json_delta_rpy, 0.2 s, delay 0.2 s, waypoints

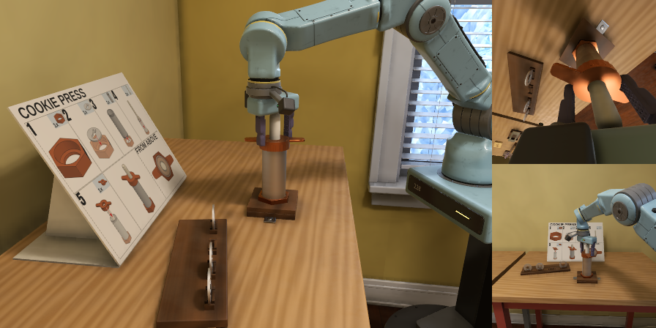R 685 119 1020, 0 -1 -100, -92 -39 1, 61. Base. Camera 918 922 1256, -23 -92 -33, -97 24 0

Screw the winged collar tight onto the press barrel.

{"arm": {"position": {"x": -0.6, "y": -25.3, "z": 1.0}, "rotation": {"roll": 0.1, "pitch": -0.2, "yaw": -49.1}, "grip": 0.71}, "base": {"forward": 0.0, "left": -0.1, "turn_left": 0.0}}
